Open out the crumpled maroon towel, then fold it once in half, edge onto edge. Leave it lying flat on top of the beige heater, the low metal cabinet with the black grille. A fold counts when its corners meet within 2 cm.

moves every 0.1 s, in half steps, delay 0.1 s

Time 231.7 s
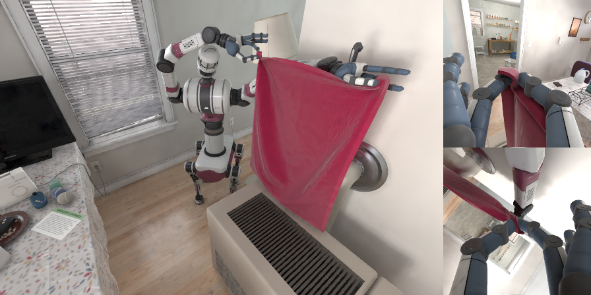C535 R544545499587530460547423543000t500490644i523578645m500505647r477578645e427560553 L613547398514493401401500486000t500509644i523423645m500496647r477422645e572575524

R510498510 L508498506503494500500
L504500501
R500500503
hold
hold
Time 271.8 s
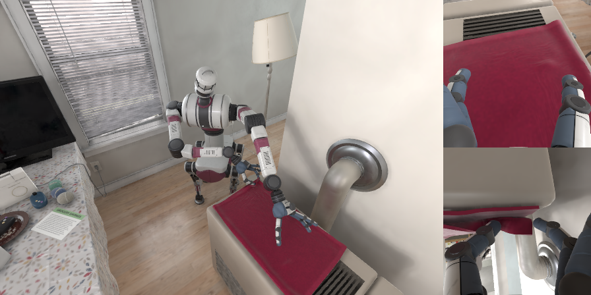C535 R548716474567560456559494581045t500468645i523600632m500531647r477602629e431679511 L574702375530559425406506467126t500576645i523398629m500426646r477397629e543626485

hold
R488498514t500494500m500506500 L497482500496502502500e499486504
R476498527t500483500m500514500 L496466499493502503500
R470496535t500477500m500522500 L496454499489504502500
R470496535t500481500 L496454499489504502500
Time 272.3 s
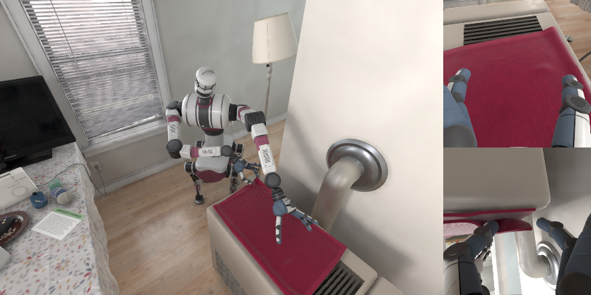C535 R545715478567560456559494581060t500460645i523600632m500539647r477602629e428680510 L573697375529556423406504467126t500576645i523398629m500426646r477397629e543623486

R466490535502502504500 L497448498489506502500
R458478536505504506500 L490438498487508501500
R451464539508506513500t500498500 L490426498486510500500
R447456538512508518500 L490422498485512497500
R443450540513508519500 L485418497485514497500
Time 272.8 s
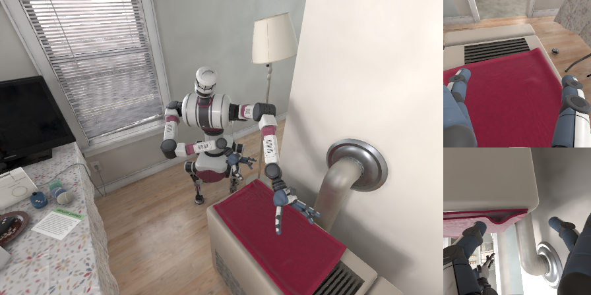C535 R534710487561566456562494578089t500446645i523600632m500553647r477602629e420679509 L571680374523547415404500474126t500576645i523398629m500426646r477397629e555614492

R445452537512508518500e481448485 L488420496485514497500
R465468522 L492450497
R487488508504502505500 L498482499
R498500499
hold
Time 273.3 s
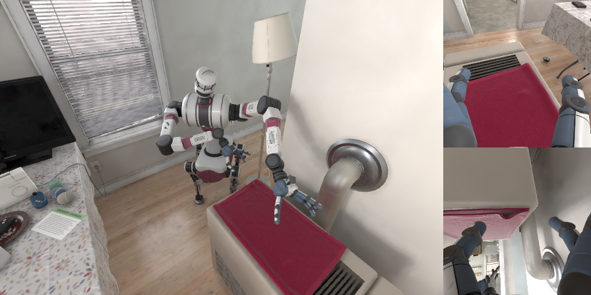C535 R525702494553574459566495575090t500445645i523600632m500553647r477602629e416670507 L569667374518540410402500481126t500576645i523398629m500426646r477397629e562609497

hold
hold
hold
L498504499
L498502499
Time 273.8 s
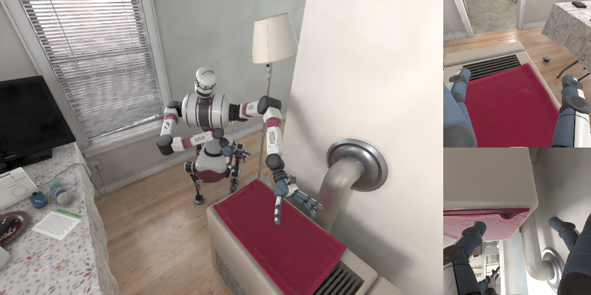C535 R525702493552574459566495575090t500445645i523600632m500553647r477602629e416670507 L569667374518540410402500481126t500576645i523398629m500426646r477397629e562609497

hold
hold
hold
R508504464
R517508427499502502500
R520510409496502502500
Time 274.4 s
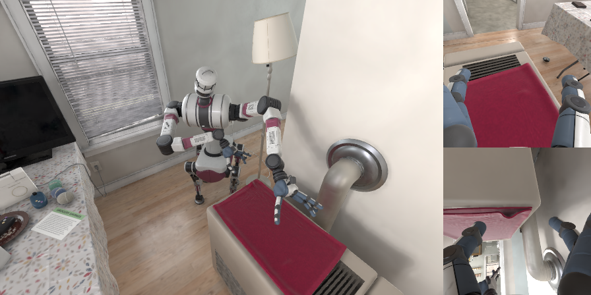C535 R526703488552575458566496575090t500445645i523600632m500553647r477602629e416669507 L569667374518540410402500481126t500576645i523398629m500426646r477397629e562609497

R518510411496502502500
R518510411
R520510412497502500500
R518516422496502502500
R515522440
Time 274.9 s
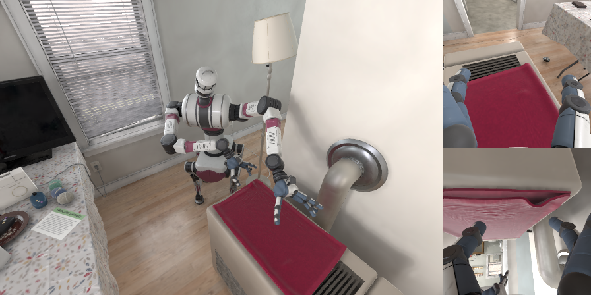C535 R531706465550575456567499574090t500445645i523600632m500553647r477602629e423668506 L569668373518540410402500481126t500576645i523398629m500426646r477397629e562609497

R512528462
R509530480
R506528495
R505522503
R503520507
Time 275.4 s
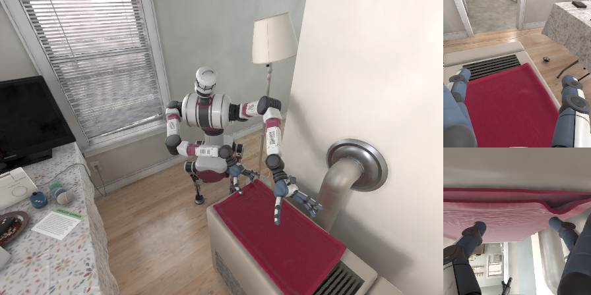C535 R533713458549575455567500574090t500445645i523600632m500553647r477602629e429670508 L569668373518540410402500481126t500576645i523398629m500426646r477397629e562609497

R503518507
R501514506
R501508506
R502502504
R500494503
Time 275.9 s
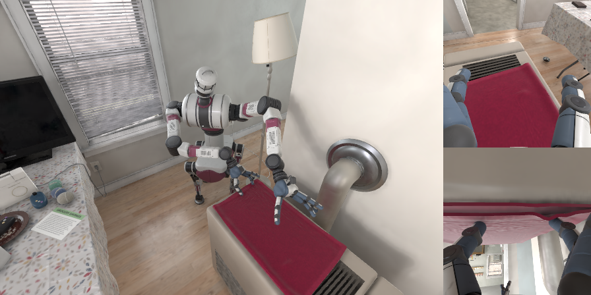C535 R534716460549574455567500574090t500445645i523600632m500553647r477602629e429673508 L569668374518540410402500481126t500576645i523398629m500426646r477397629e562609497

R499480504
R496466509
R491462523
R485464539500498500500
R480470560501496498500
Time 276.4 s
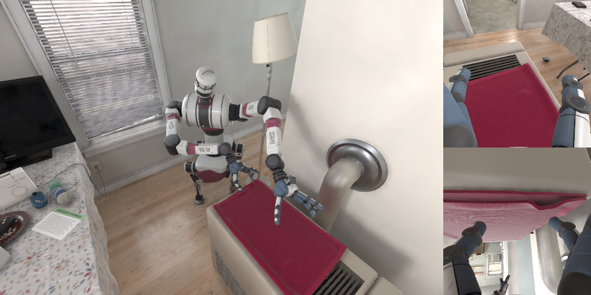C535 R533709463550574455567500574090t500445645i523600632m500553647r477602629e427670507 L569668374518540410402500481126t500576645i523398629m500426646r477397629e562609497

R476476576
R475480585503496500500
R474480587
R474480587503496500500
R476480580503496500500
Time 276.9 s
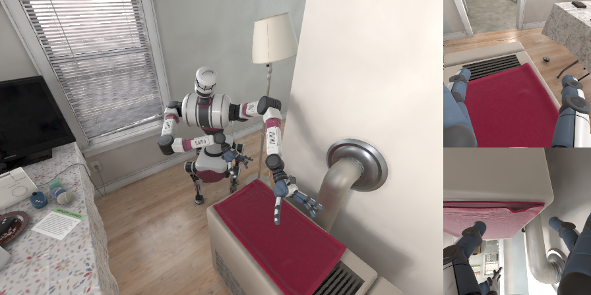C535 R526703484552574457565498576090t500445645i523600632m500553647r477602629e418669507 L569668373518540410402500481126t500576645i523398629m500426646r477397629e562609497

R485488553
hold
hold
hold
hold
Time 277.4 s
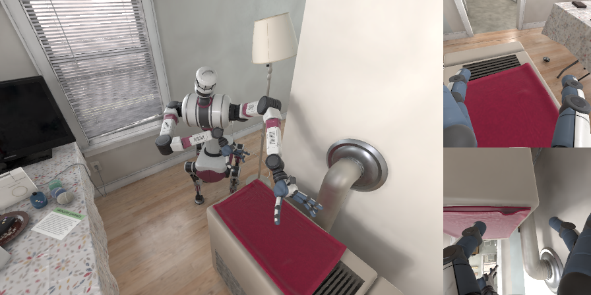C535 R524701493553574459564498577090t500445645i523600632m500553647r477602629e415669507 L569668373518540410402500481126t500576645i523398629m500426646r477397629e562609497

hold
R500500500
hold
hold
hold
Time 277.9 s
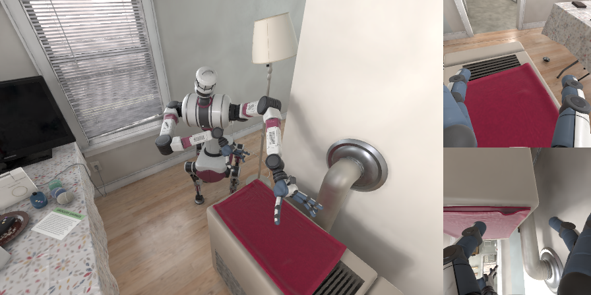C535 R524701493552575459564497577090t500445645i523600632m500553647r477602629e415669507 L569668373518540410402500481126t500576645i523398629m500426646r477397629e562609497

hold
hold
hold
hold
hold
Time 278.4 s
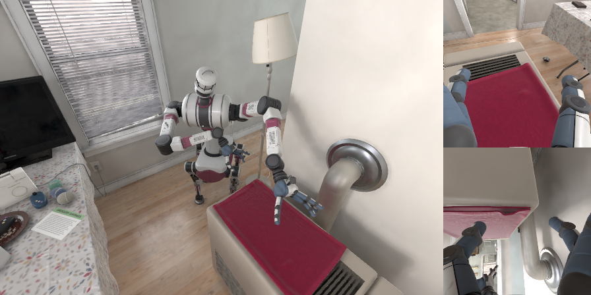C535 R524701493552575459564497577090t500445645i523600632m500553647r477602629e415669507 L569668373518540410402500481126t500576645i523398629m500426646r477397629e562609497

done
